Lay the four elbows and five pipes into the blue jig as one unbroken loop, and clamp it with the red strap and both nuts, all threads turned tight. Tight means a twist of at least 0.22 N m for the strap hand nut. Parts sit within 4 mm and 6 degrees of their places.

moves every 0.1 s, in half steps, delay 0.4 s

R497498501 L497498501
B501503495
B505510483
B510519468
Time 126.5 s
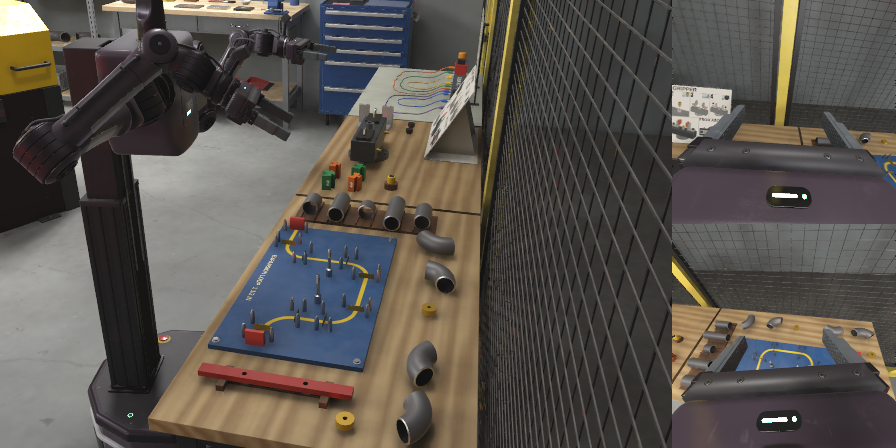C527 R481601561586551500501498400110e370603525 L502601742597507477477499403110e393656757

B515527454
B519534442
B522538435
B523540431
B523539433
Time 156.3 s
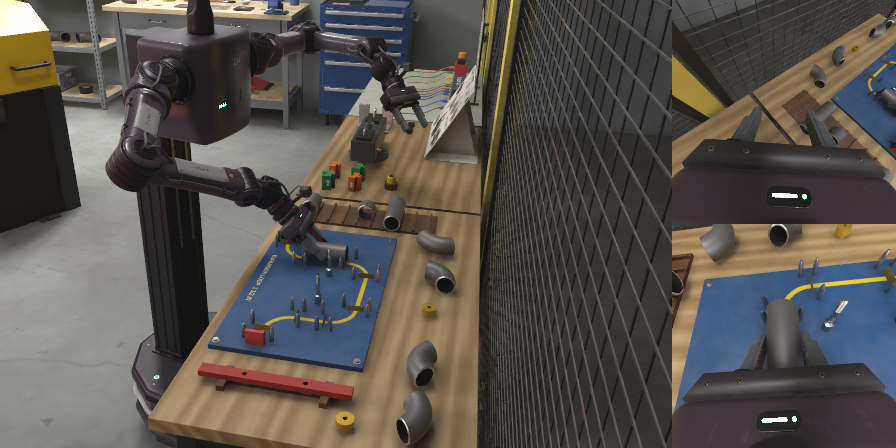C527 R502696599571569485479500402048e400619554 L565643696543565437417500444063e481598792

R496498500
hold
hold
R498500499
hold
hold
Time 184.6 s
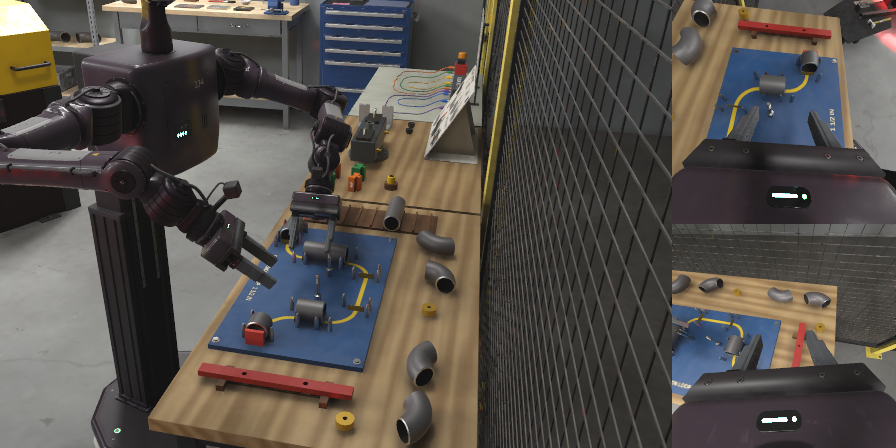C527 R478644488576564504506500400063e350598497 L493672563487571431402500519071e499624683

L555500598500498500500
L555502598
L555502598
L555500596
L555500596
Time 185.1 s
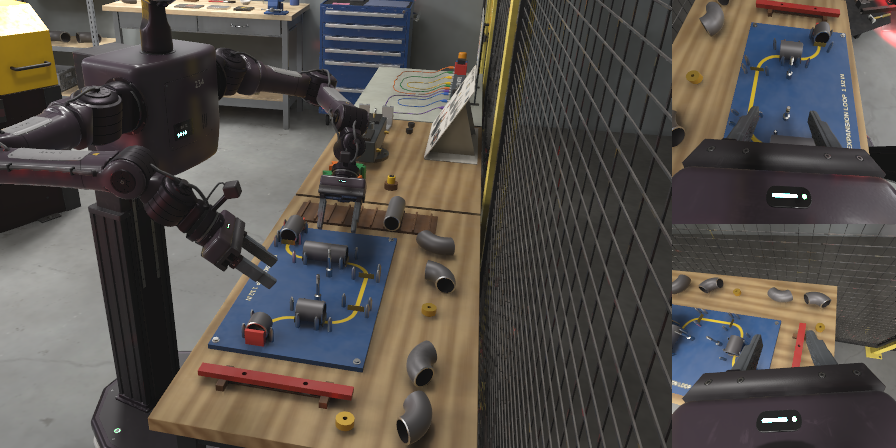C527 R478644488576564504506500400063e350598497 L508672589486570430402500519071e492617706

L553500595
L553500597498498499500
L553500597
L553502597
L553502595
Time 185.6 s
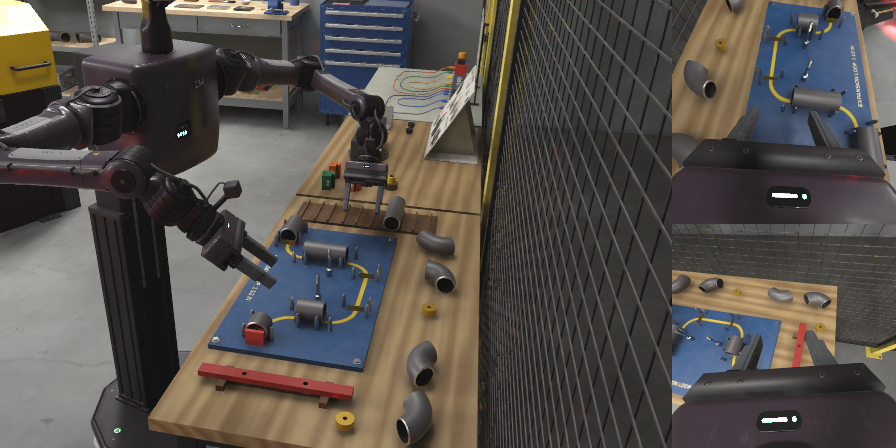C527 R478644488576564504506500400063e350598497 L524673615487570430402500518071e483610719

L553504595
L554510594
L550518588
L535534565500498500500e530504473
L519548539e525504475
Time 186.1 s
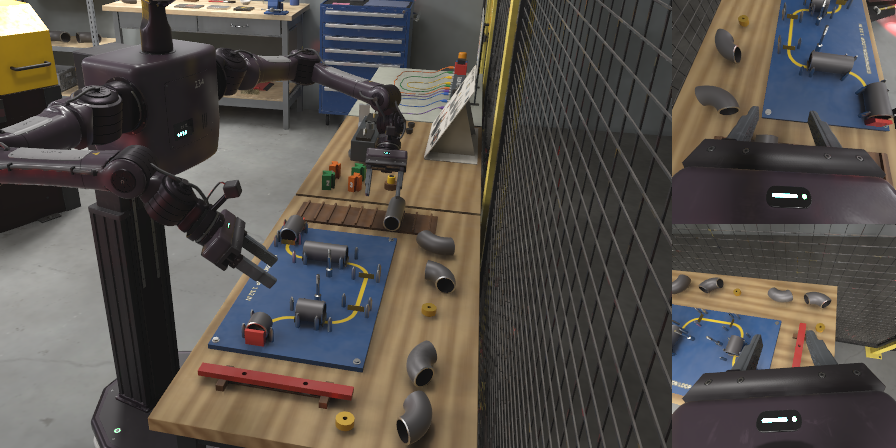C527 R478644488576564504506500400063e350598497 L539674642488570429402500517071e480607723

L508542518502500501500e519504477
L500528504e513508483
L498512499
hold
hold
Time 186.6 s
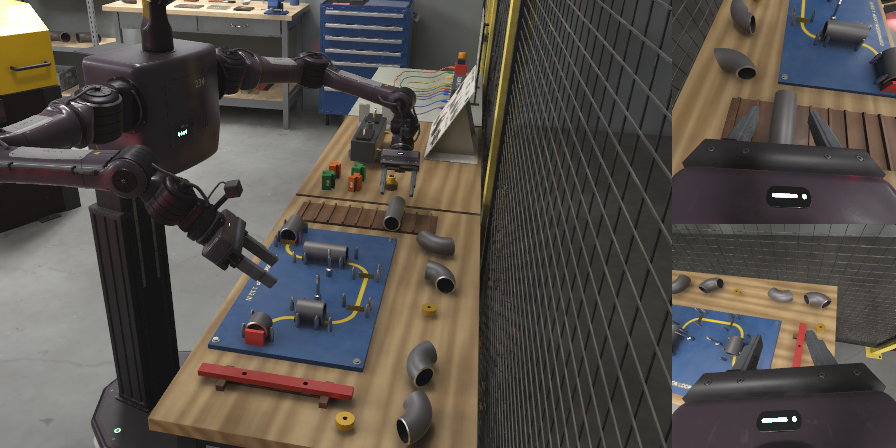C527 R478643488576565504506500400063e351597497 L550682660488569429401500517071e485608717

hold
hold
hold
L496498499
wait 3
L494516498498502499500
L493534495498506499500
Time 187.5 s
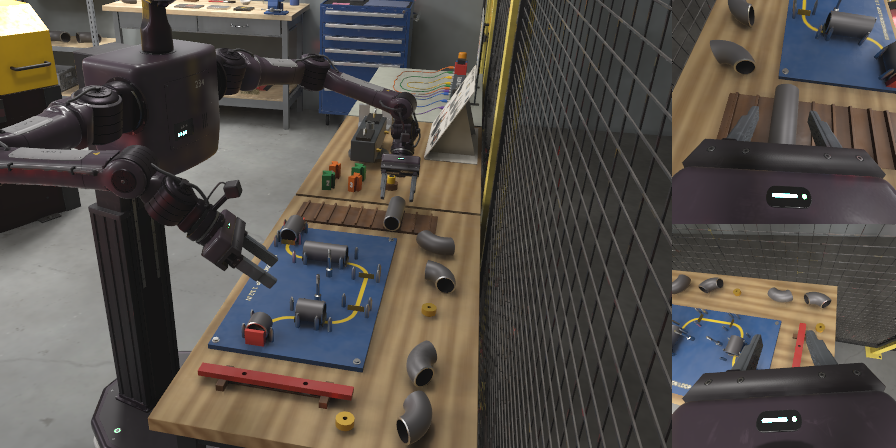C527 R478644488576564504506500400063e350598497 L550685660488570429401500517071e487609716

L493544497e516510480
L494544498500502500460e513506483
L496536500501502498460e509506486
L497524501501502498460
L497512501
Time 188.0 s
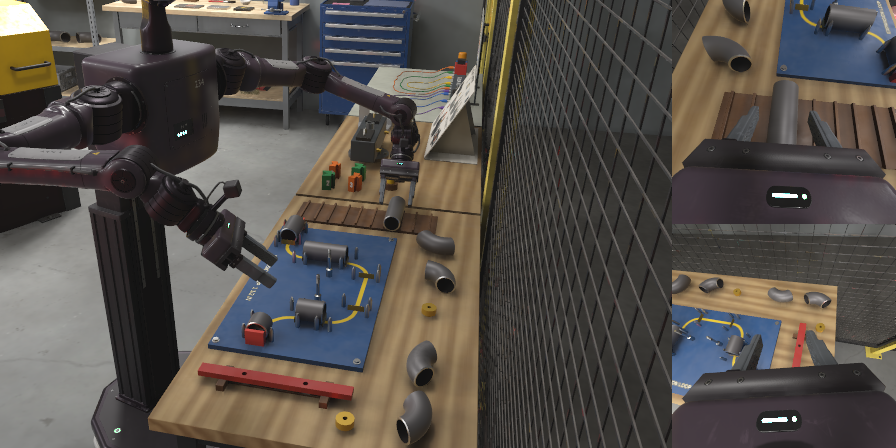C527 R478644488576564504506500400063e350598497 L550690659486569429402500519071e488610714

hold
L498498499500498500460
L496498499500500500460
L496498499500500500490
L496498500500500500490
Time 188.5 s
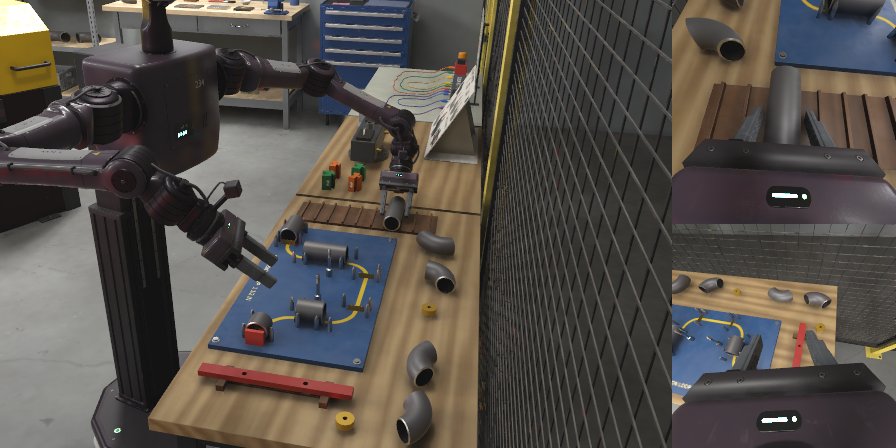C527 R478644488576564504506500400063e350598497 L549698659485569429402500521053e490611711

L496498500500500500490
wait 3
L498480499
L496458499e496476511
L498426495
L494406489
L488404463
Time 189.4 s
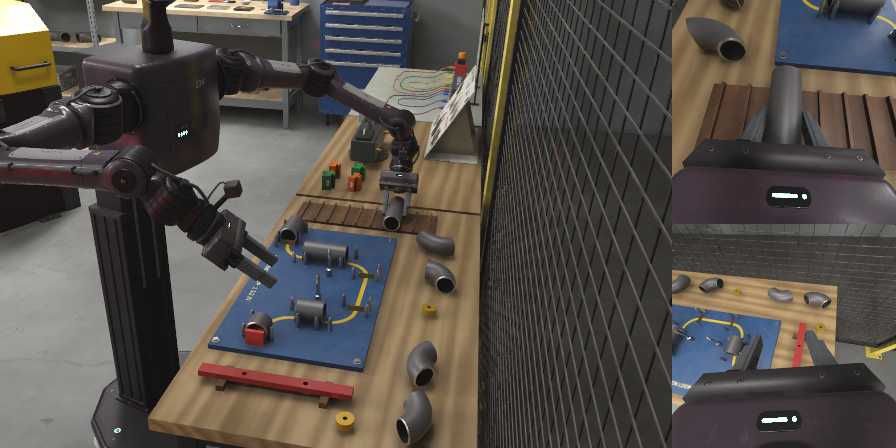C527 R479644488576565504506500400063e350598497 L549697659485570430402500521048e489611712

L481418437
L477442416
L474462406
L470480399
L470488399
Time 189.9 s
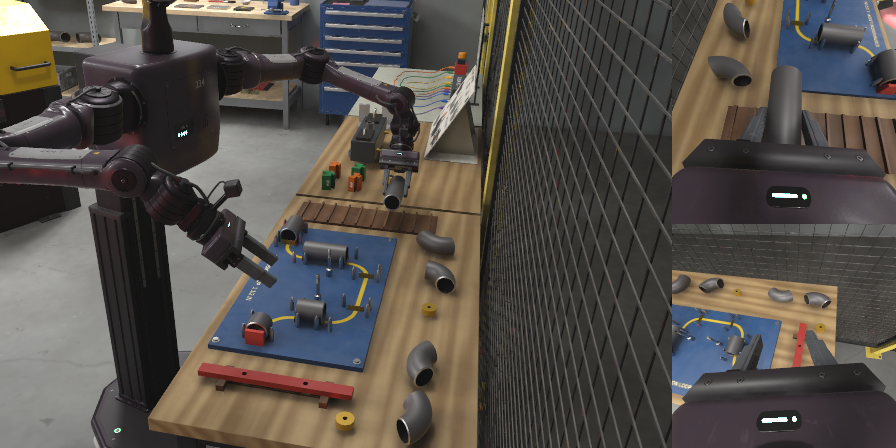C527 R478643488576564504506500400063e350598497 L548678653486570430402500520048e486604718

L470492399
L470494399
L470494399
L470496399
L471494397
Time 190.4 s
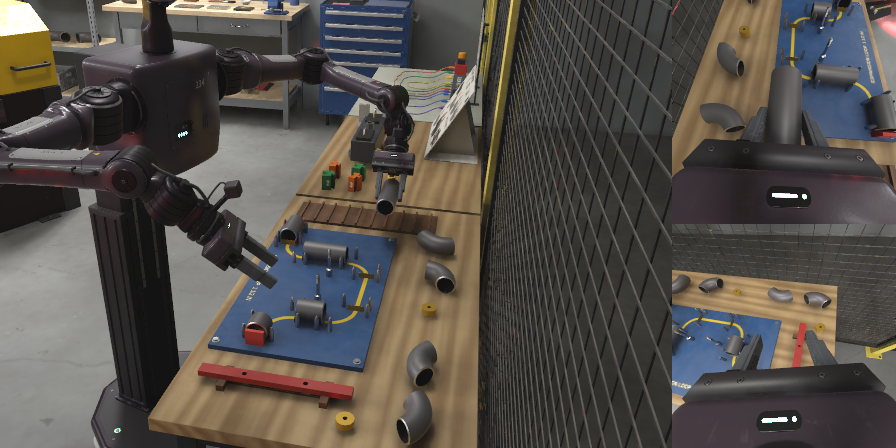C527 R478644488576565504506500400063e350598497 L540671627485570430402500521048e486604717

L470494399
L470496401
L470496401
L471496401
L471498401
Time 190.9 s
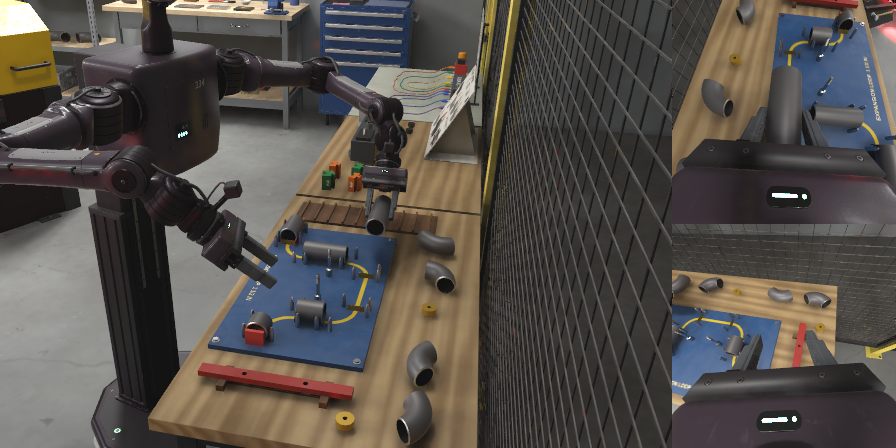C527 R478644488576565504506500400063e350598497 L532671598485570430402500521048e494608707

L473510404
L475526413
L482544446
L493552480
L499544502
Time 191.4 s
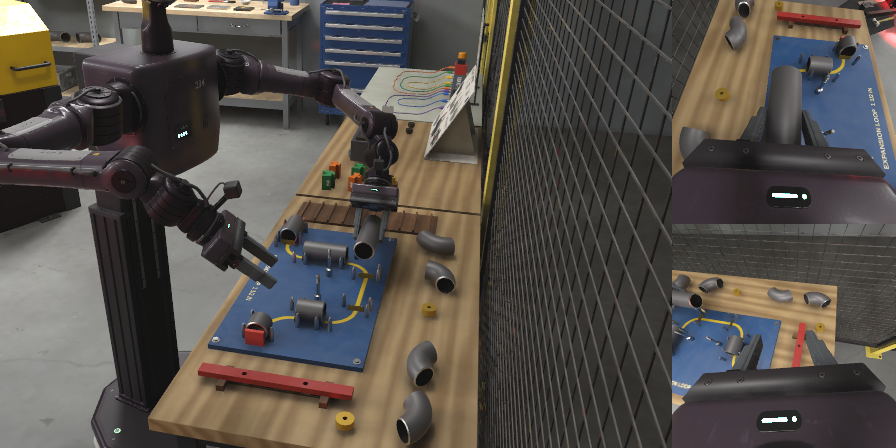C527 R478644488576564504506500400063e350598497 L524672570485570430402500521048e501613689

L500524506
L500508506
L499500504
hold
hold
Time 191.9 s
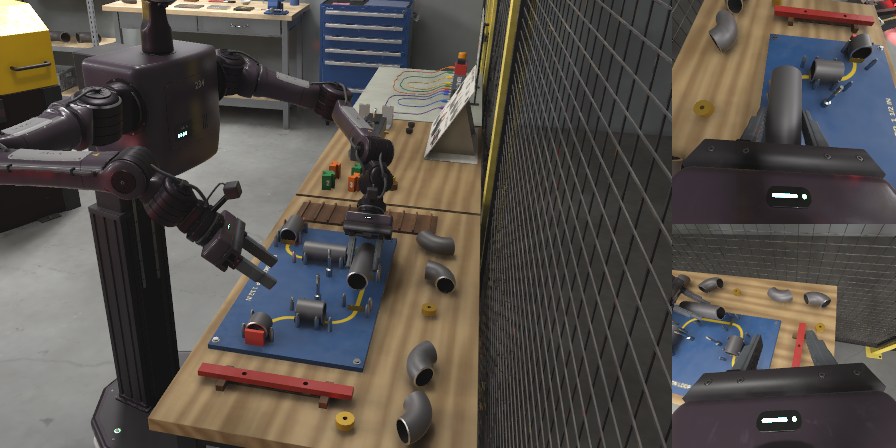C527 R478644488576564504506500400063e350598497 L522684559485570430402500521048e502619677

L499496504
hold
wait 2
L498494506
hold
hold
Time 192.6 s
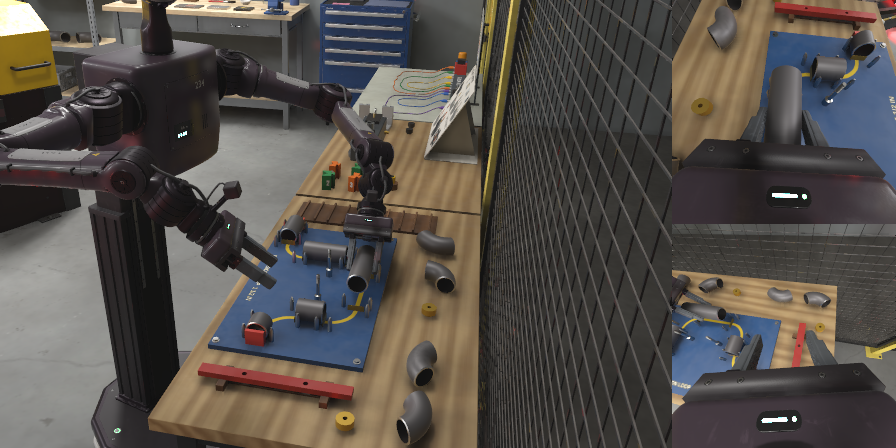C527 R478644488576564504506500400063e350598497 L522685559485570430402500521048e502620676

hold
hold
L499496504
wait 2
L499500502
L501504503
L499514502
L499522502
L499526504
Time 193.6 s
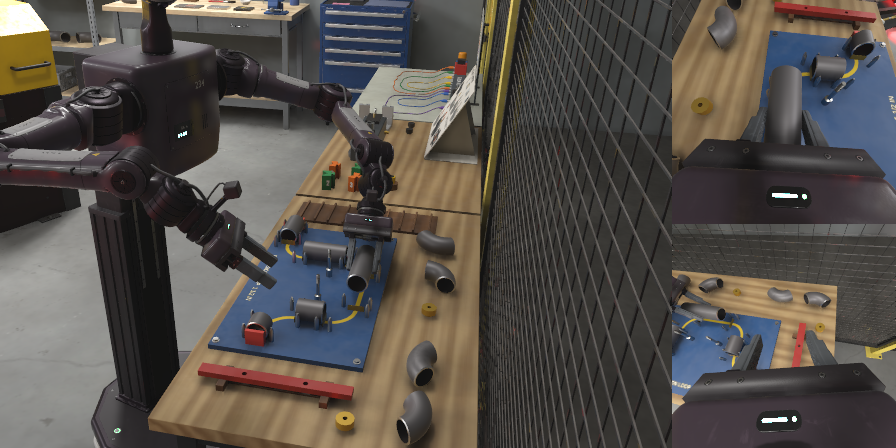C527 R478644488576564504506500400063e350598497 L521685560485570430402500521048e502620677

L499522504
L499518504
L499516504
L499514504
L499510504
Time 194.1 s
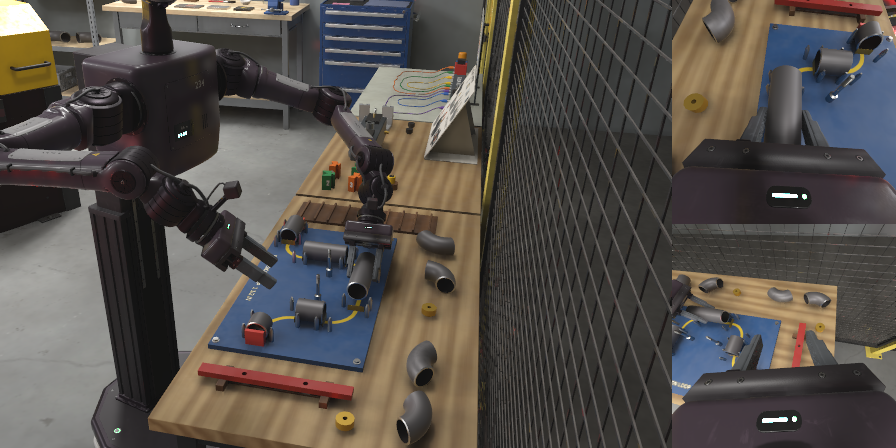C527 R478644488576564504506500400063e350598497 L522691559485570430402500521048e501622675

L499504504
L499500504
hold
hold
L499500502500500500515
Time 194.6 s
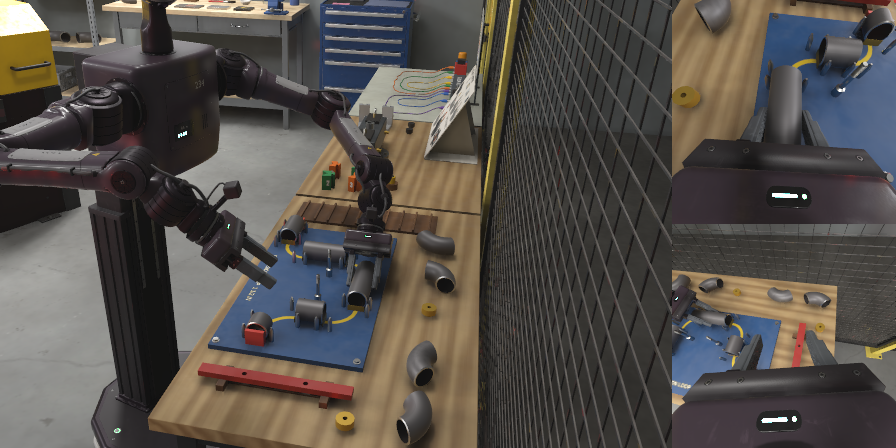C527 R478644488576564504506500400063e350598497 L522696560485570430402500521048e501624674

hold
hold
L499498504
hold
hold
hold
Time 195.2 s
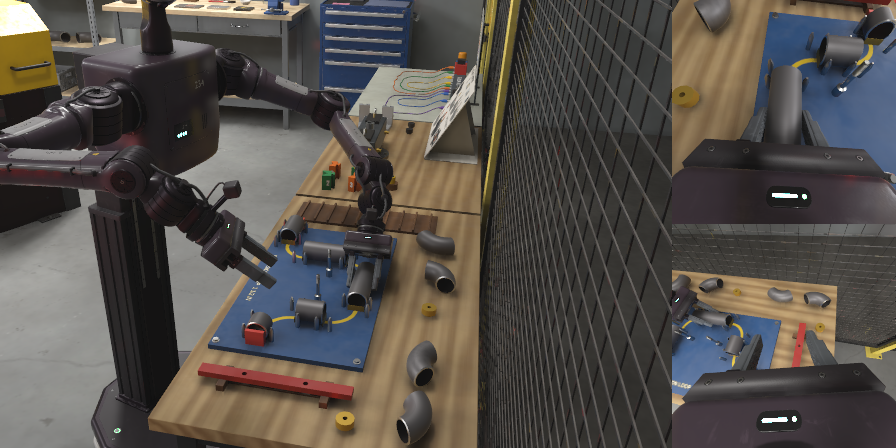C527 R478644488576564504506500400063e350598497 L522697559485569429402500521058e501624674

hold
L497482501
L499462502
L503432503500498500500
L510414508502494501515
L533412515502486501500
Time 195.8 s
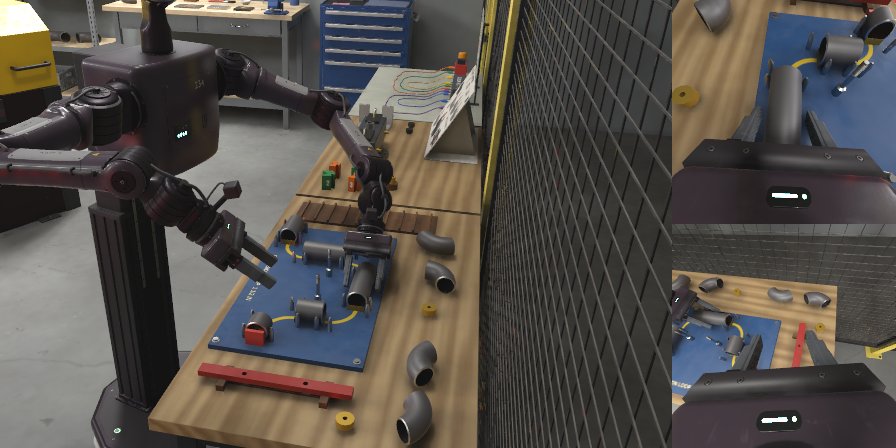C527 R478644488576564504506500400063e350598497 L522696560485569430402500521063e501624674

L556426521504478500500
L577456529506472500500
L588482532506468500500
L592498535506464500500
L592500535506464500500
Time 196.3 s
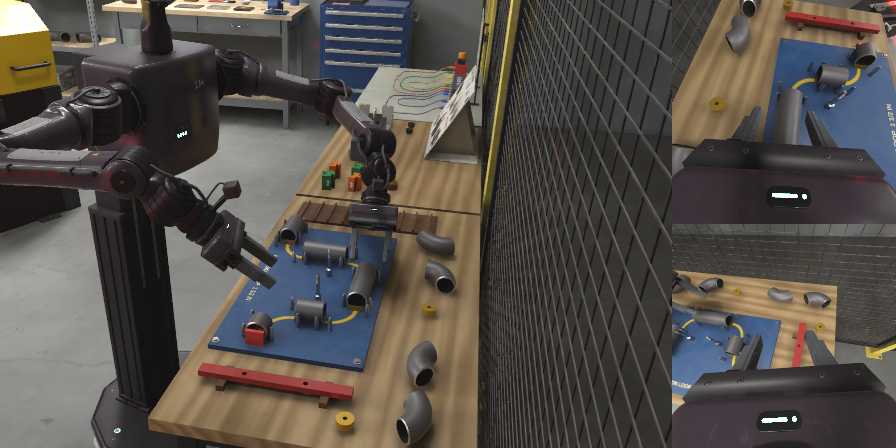C527 R478644488576564504506500400063e350598497 L527677561491570430401500513064e502617678

L591500537506464500500
L591502537506464500500
L589514536506464500500
L581528533506468502500
L553546523504478501500
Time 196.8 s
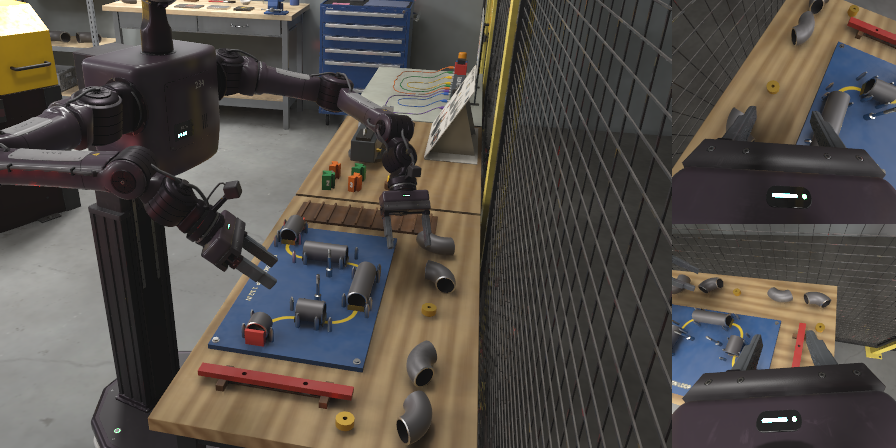C527 R478644488576564504506500400063e350598497 L552673569512575435402499481078e503613679

L522556510501490498500
L502546505
L498526506
L497510503500500500500
L497504501
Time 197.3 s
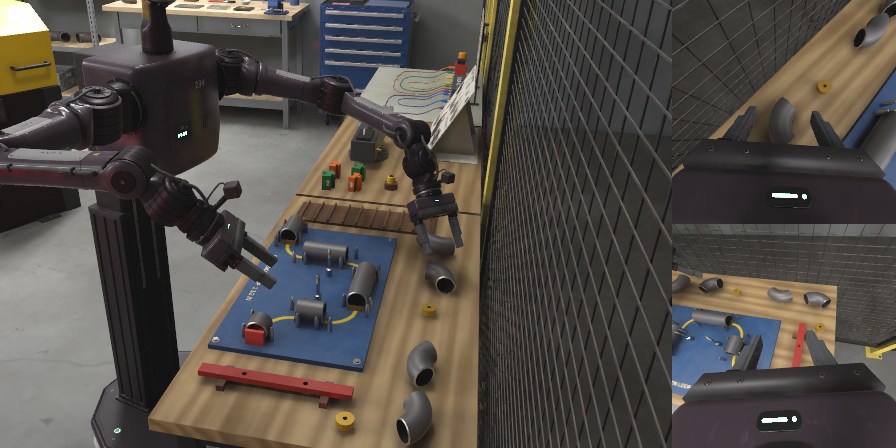C527 R478644488576564504506500400063e350598497 L572683576527578444410499455078e503615672

hold
hold
hold
L497514501
L497530501500502500500
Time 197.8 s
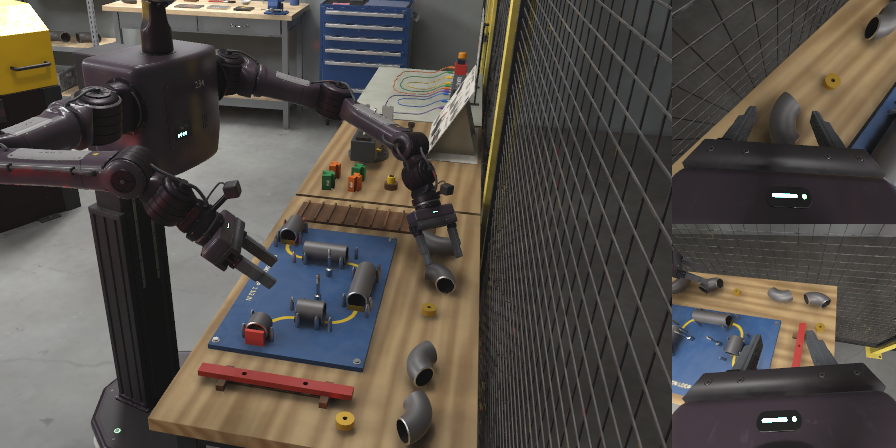C527 R478644488576564504506500400063e350598498 L572687577528578444411500455078e503617671

L497544501
L497544501499500497460
L497536503499500497460
L499524504500500500460
L499510504
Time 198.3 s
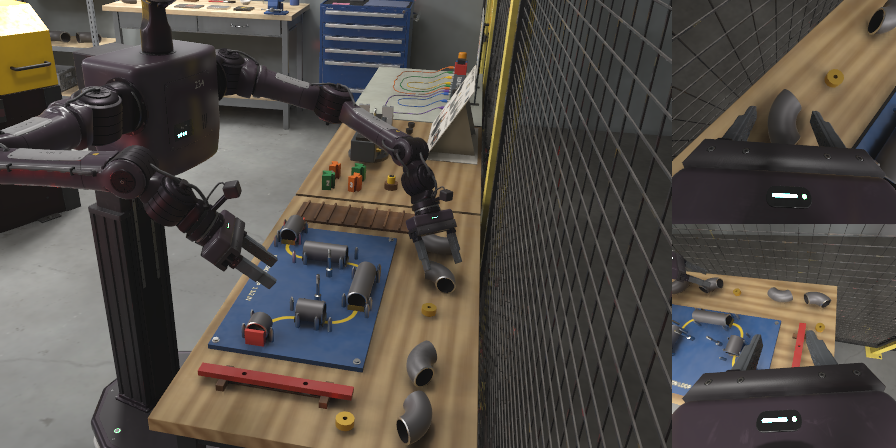C527 R478644488576564504506500400063e350598497 L572693576527578444410500456078e503619669

hold
L499498504500500500460
L499498504500500500490
L499498504500500500490
L499498504498500499490
